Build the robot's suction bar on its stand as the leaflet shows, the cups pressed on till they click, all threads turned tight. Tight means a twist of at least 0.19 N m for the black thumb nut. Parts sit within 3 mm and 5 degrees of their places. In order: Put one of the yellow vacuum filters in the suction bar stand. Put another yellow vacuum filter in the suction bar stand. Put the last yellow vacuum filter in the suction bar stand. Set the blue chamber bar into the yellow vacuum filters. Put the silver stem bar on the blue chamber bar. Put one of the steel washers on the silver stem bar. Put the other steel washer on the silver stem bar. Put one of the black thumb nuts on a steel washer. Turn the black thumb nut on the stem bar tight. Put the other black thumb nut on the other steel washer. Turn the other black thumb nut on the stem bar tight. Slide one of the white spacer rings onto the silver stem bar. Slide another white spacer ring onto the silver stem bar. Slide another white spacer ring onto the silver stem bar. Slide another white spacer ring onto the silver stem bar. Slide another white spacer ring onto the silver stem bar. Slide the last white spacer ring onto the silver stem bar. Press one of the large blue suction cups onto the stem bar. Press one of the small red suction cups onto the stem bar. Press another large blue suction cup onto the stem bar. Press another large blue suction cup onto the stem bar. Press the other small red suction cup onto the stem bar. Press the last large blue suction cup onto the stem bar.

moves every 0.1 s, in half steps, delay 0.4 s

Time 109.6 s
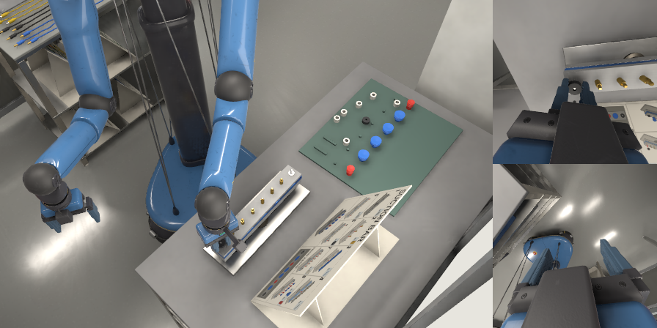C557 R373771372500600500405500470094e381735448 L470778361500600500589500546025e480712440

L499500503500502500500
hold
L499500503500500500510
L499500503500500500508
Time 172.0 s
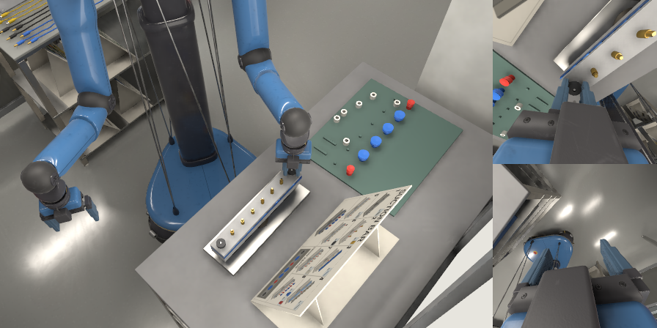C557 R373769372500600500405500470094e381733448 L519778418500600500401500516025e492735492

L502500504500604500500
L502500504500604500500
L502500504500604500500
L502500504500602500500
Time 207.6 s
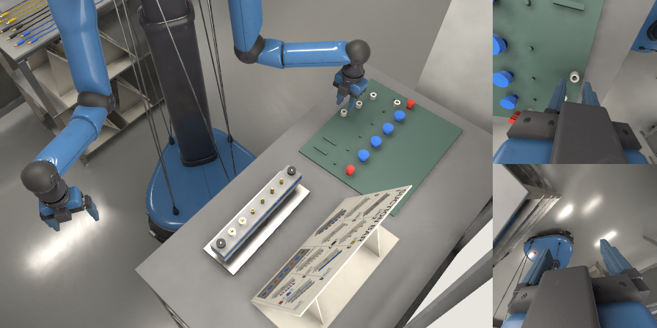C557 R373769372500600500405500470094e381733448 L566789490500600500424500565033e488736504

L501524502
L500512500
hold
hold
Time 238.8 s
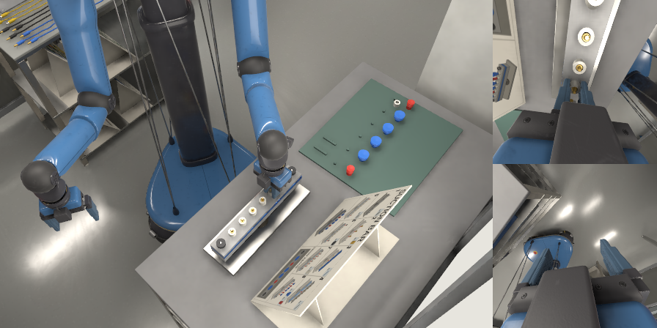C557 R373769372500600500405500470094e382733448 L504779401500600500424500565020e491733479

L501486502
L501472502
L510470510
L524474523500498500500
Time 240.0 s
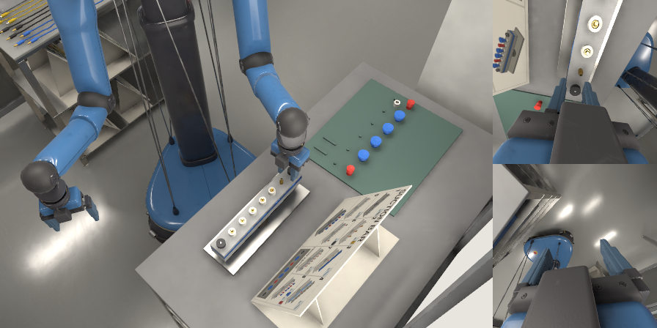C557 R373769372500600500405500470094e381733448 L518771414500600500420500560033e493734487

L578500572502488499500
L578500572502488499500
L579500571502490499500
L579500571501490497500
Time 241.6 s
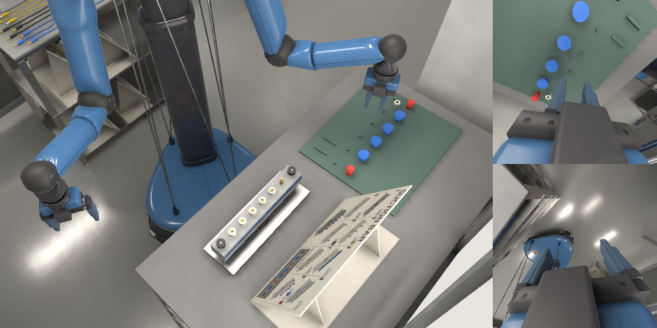C557 R373769372500600500405500470094e381733448 L588770478500600499405500530033e515731497

L555554550501492497500
L539562534501494497500
L520554516
L510538506
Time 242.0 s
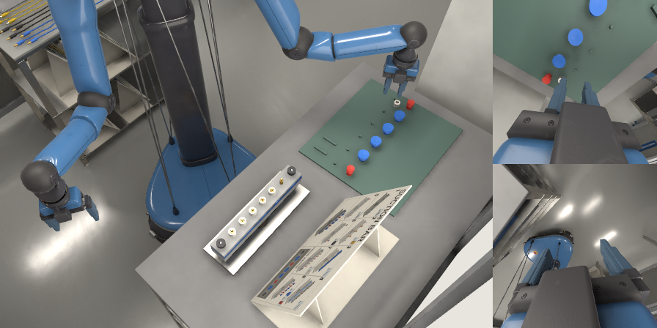C557 R373769372500600500405500470094e381733448 L603774491499600500403499523033e525728500

L503520501
hold
hold
L499512498
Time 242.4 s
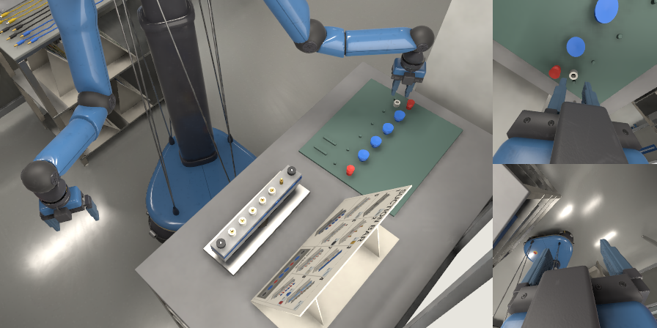C557 R373768372500600500405500470094e381733448 L612786499500600500402500518033e532724502

L499524498
L499534498
L501536497
L500532500
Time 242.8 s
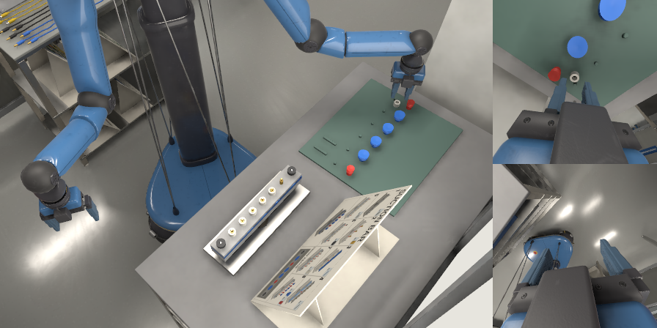C557 R373769372500600500405500470094e381733448 L612788499500600500402500518033e532724502

L500522500
L500512500
hold
hold
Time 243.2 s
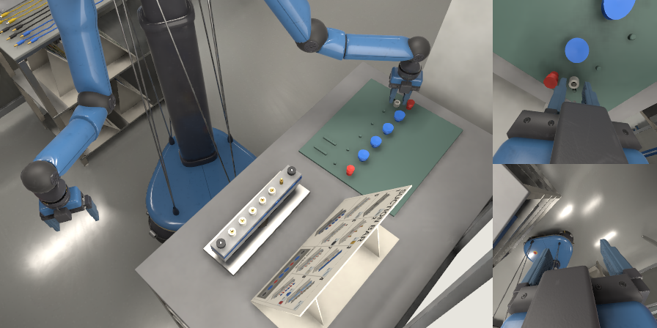C557 R373769372500600500405500470094e381733448 L612796499500600500402500518033e533723502

L500500500498500501483
hold
L501498502500500500500
hold
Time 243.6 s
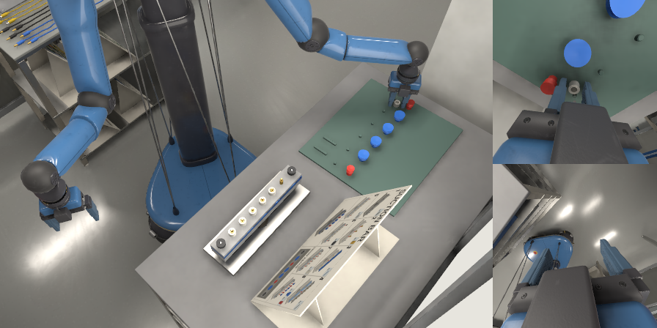C557 R373769372500600500405500470094e381733448 L612798499500600500402500518033e534723502

hold
hold
hold
L500500500500500500495
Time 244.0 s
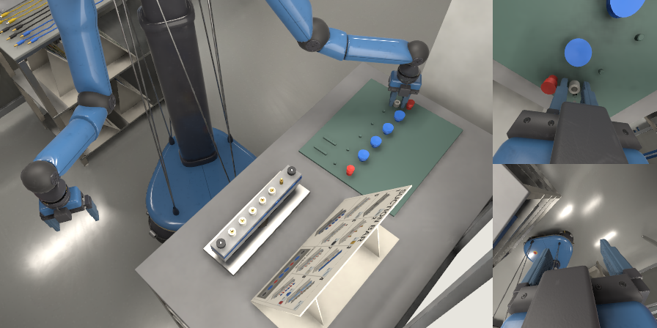C557 R373769372500600500405500470094e381733448 L612798499500600500402500518021e534723502

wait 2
L500482500
L499462498
L492438493
L483420486
L470416473500502500500
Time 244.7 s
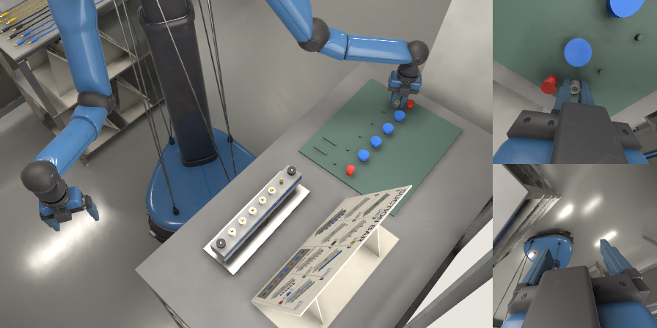C557 R373769372500600500405500470094e381733448 L612797499500600500402500518019e534723502

L454422461500506500500
L440436448499510503500
L431452440499510503500
L426466436501512502500
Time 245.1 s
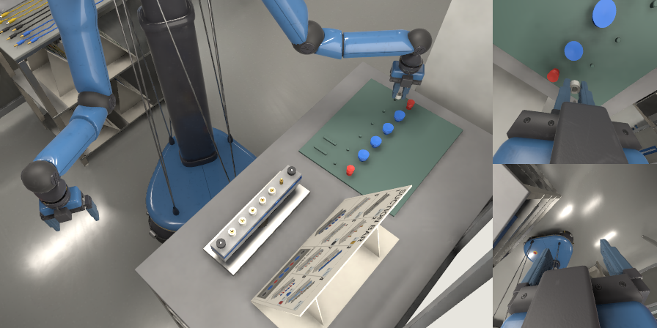C557 R373768372500600500405500470094e382733448 L609781496501600500402501519019e528726501

L424474432501512502500
L423482430498512501500
L423490430497512499500
L421496429499512498500
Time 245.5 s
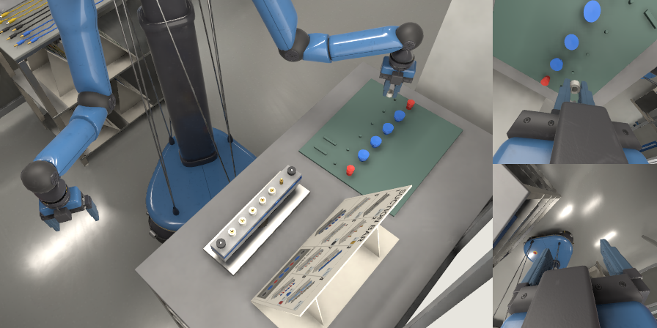C557 R373769372500600500405500470094e381733448 L596770485501600500403501525019e521729499

L421498429498512496500
L421500429496512497500
L422502428496512500500
L423502430498512501500
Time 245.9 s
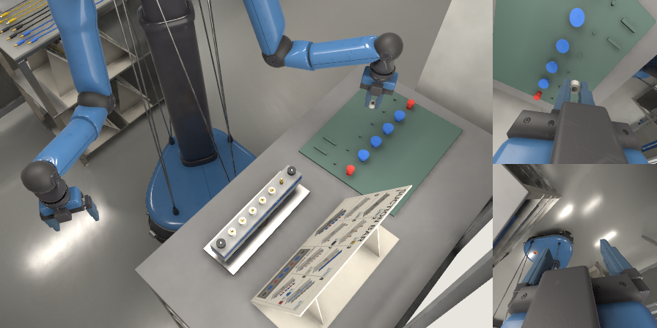C557 R373769372500600500405500470094e382733448 L580767470502600500406502534019e509733496

L423500430498512501500
L421500429498512501500
L420500428496512502500
L421502429496512502500
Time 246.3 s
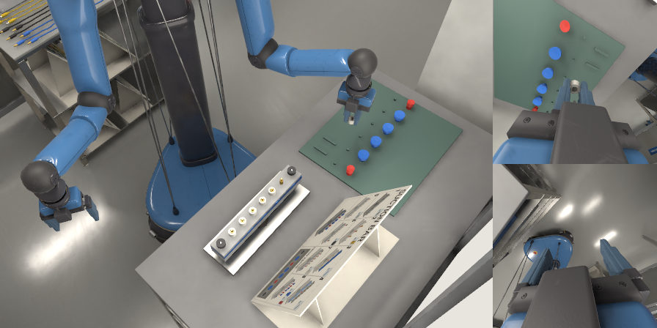C557 R373769372500600500405500470094e381733448 L560767453504600498410504544019e497735497

L421502429499512503500
L421500429499512503500
L421500429499512503500
L421502429499512503500
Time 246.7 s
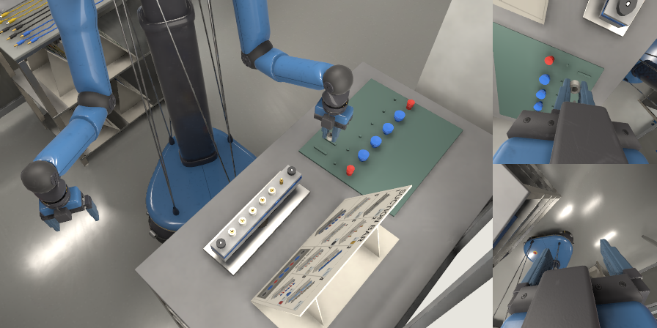C557 R373769372500600500405500470094e382733448 L545767439503600497414505550019e493736497

L422502428501512502500
L426504436504510503500
L435508444505510504500
L456514460
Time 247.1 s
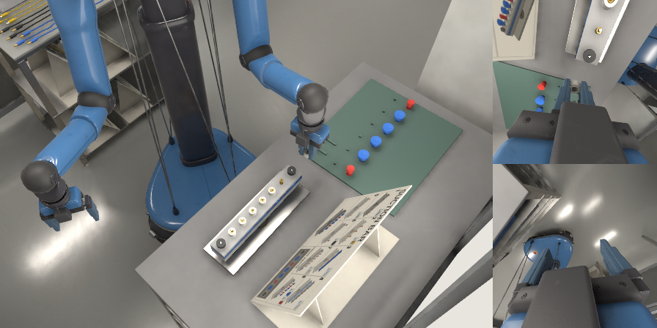C557 R373769372500600500405500470094e382733448 L526767422502600497419504559019e492735492

L474514478501504502500
L490508490501502502500
hold
hold
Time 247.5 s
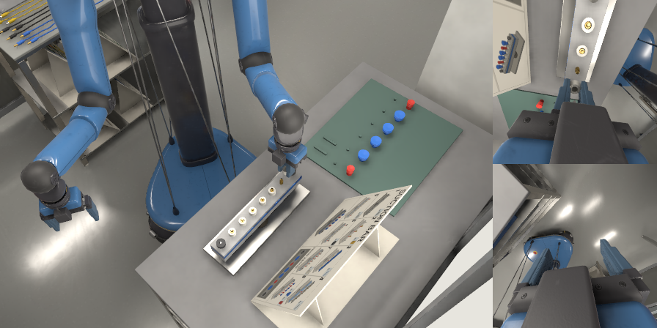C557 R373769372500600500405500470094e382733448 L513768411501600499424501564019e492734486

hold
hold
L499504503
L499508503
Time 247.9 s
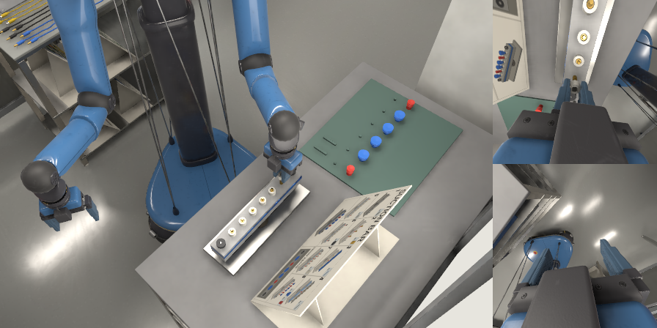C557 R373769372500600500405500470094e381733448 L511770409500600500424500565019e492734483

L498508501
L500508500
L500510500
L500510500
L500508500
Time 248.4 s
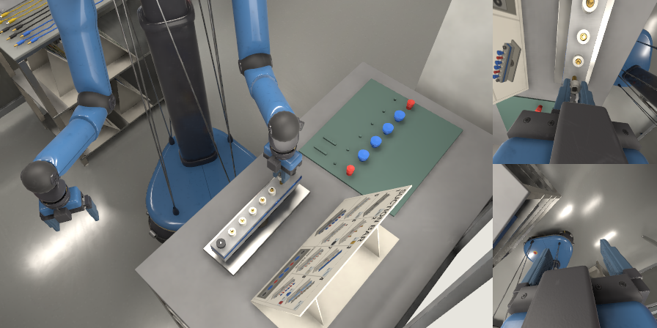C557 R373769372500600500405500470094e381733448 L511771409500600500424500565019e492734484

L500508500
L500510500
L500510500
L500510500
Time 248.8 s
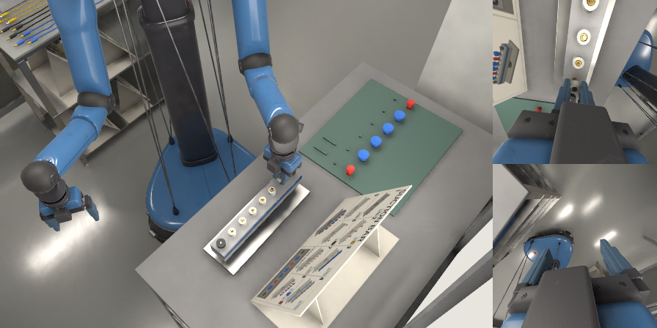C557 R373769372500600500405500470094e381733448 L511773409500600500424500565019e492734485

L500510500
L500508500
L501508502
L501510502
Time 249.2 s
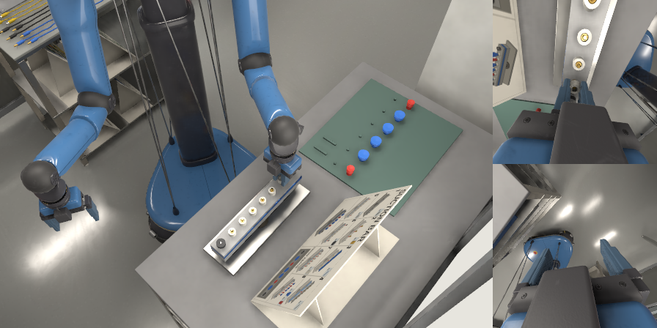C557 R373769372500600500405500470094e382733448 L511775409500600500424500565019e492734485

L500510500
L500508500
L498508501
L498512501
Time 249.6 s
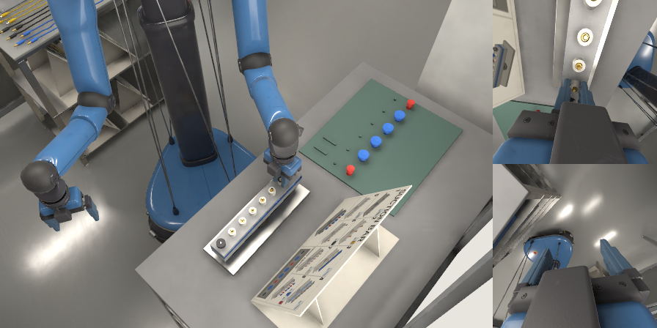C557 R373769372500600500405500470094e381733448 L511778409500600500424500565019e492734485

L500500500
hold
hold
hold
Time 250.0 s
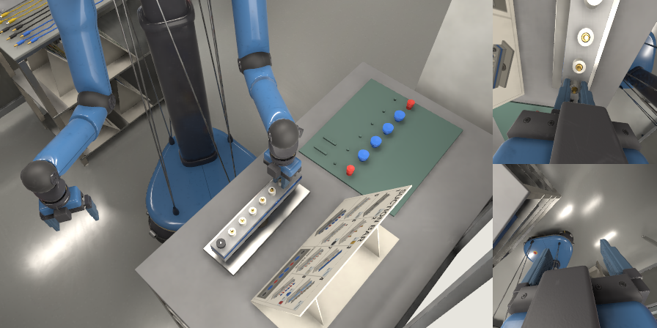C557 R373768373500600500405500470094e382733448 L511778409500600500424500565020e492734486

hold
hold
L500500500500500500524
hold
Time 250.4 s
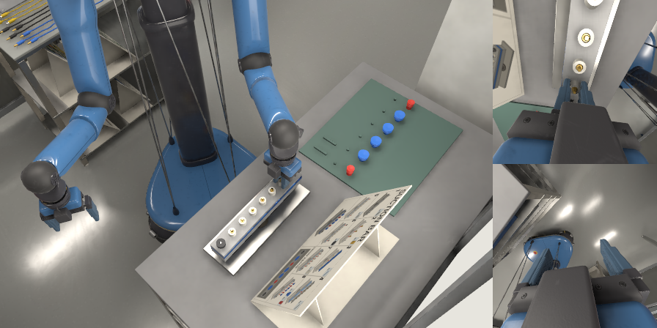C557 R373769372500600500405500470094e381733448 L511779409500600500424500565019e492734486

hold
hold
hold
hold
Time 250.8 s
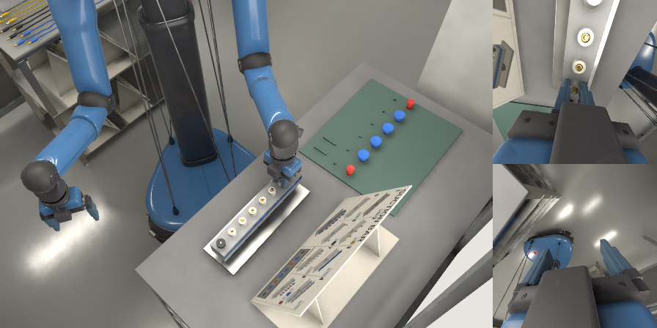C557 R373768372500600500405500470094e381733448 L511779409500600500424500565019e492734486

hold
L498490501
L498478501
L510472506
L526476513500500500503
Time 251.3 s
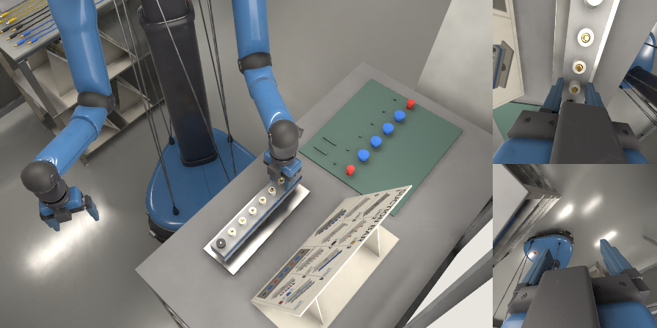C557 R373769372500600500405500470094e381733448 L511779409500600500424500565043e492734486

L546482523
L567488534
L583490544
L589494547
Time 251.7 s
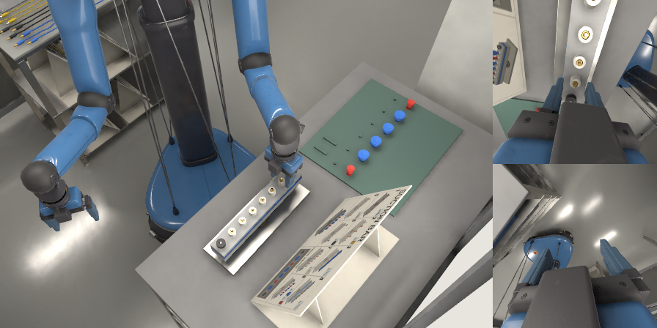C557 R373769372500600500405500470094e381733448 L512774410500600500424500565043e492734485

L589498547
L589500547
L589500547
L589500547
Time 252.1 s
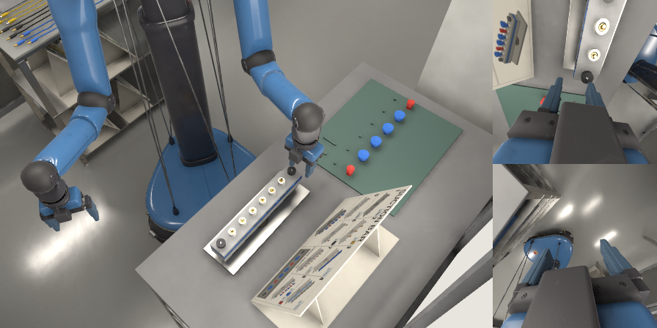C557 R373769372500600500405500470094e381733448 L528771418499600500424500565046e494734487

L591504546
L591510546
L588522545
L585534543
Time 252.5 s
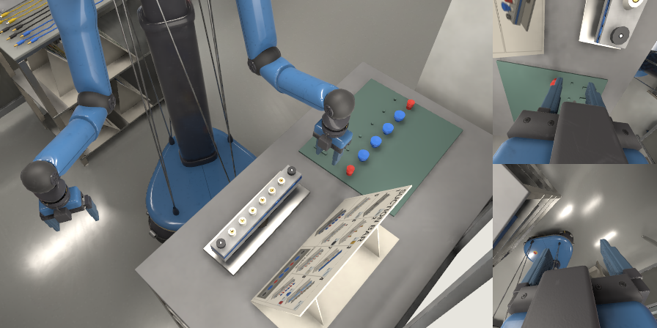C557 R373769372500600500405500470094e381733448 L550771429499600500424500565046e500734488

L569548535
L550558525
L528554514
L513540507
